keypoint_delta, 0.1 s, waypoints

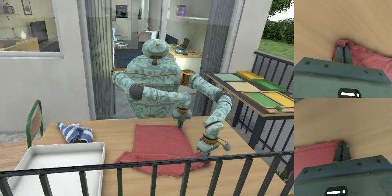R 241 666 984, 0 100 9, 100 0 4, 4. L 322 665 691, 0 100 0, -84 1 -54, 5. Base. Camera 1461, 2 43 90, 100 -4 0

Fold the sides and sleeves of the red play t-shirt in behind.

R498502498495499502504499503 L497501499498499498505499503 B500499500
